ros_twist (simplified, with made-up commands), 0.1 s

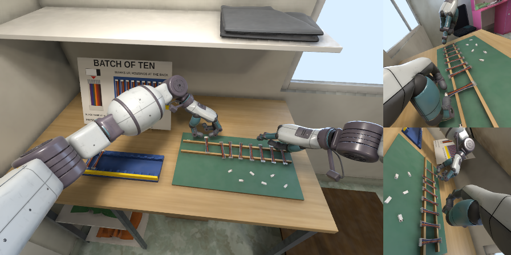R 639 -336 88, 41 -10 -91, 57 80 17, 0, tips 44 96 117, 40 136 149, 7 50 81. L 735 -63 28, -21 -6 -98, 0 100 -7, 9, tips 24 -37 133, 26 -79 135, 9 -54 93. Base. Head 0 46. Camera 203 0 631, 70 0 -72, 0 -100 0

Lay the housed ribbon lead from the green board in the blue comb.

right_twist: {linear: {x: 0.000, y: 0.000, z: 0.000}, angular: {x: 0.00, y: 0.00, z: 0.00}}
right_gripper: {position: 0.000}
right_thumb: {thumb_x: 0.000, thumb_y: 0.000, thumb_z: 0.000}
right_index: {index_x: 0.000, index_y: 0.000, index_z: 0.000}
right_middle: {middle_x: 0.000, middle_y: 0.000, middle_z: 0.000}
left_twist: {linear: {x: 0.012, y: -0.014, z: -0.029}, angular: {x: 0.03, y: 0.25, z: 0.11}}
left_gripper: {position: 0.010}
left_thumb: {thumb_x: 0.000, thumb_y: 0.000, thumb_z: 0.000}
left_index: {index_x: 0.000, index_y: 0.000, index_z: 0.000}
left_middle: {middle_x: 0.000, middle_y: 0.000, middle_z: 0.000}
cmd_vel: {linear: {x: 0.000, y: 0.000}, angular: {z: 0.00}}
head: {pan: 0.00, tilt: 0.00}
